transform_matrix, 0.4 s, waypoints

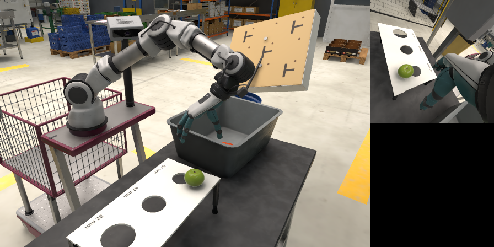R 866 -134 246, 5 -2 -100, -76 -65 -2, 96, tips 15 -12 122, 21 105 124, 4 106 125, -12 107 122. Camera 1232 -786 660, -49 75 -44, 84 55 1
matrix: 0.648 -0.760 0.047 0.866 -0.760 -0.649 -0.017 -0.134 0.043 -0.025 -0.999 0.246; gripper: 0.096; thumb: 0.015 -0.012 0.122; index: 0.021 0.105 0.124; middle: 0.004 0.106 0.125; ring: -0.012 0.107 0.122

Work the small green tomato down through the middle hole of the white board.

matrix: 0.540 -0.842 0.000 0.872 -0.842 -0.540 0.007 -0.187 -0.006 -0.004 -1.000 0.254; thumb: 0.015 -0.012 0.123; index: 0.021 0.106 0.124; middle: 0.004 0.107 0.125; ring: -0.012 0.106 0.122
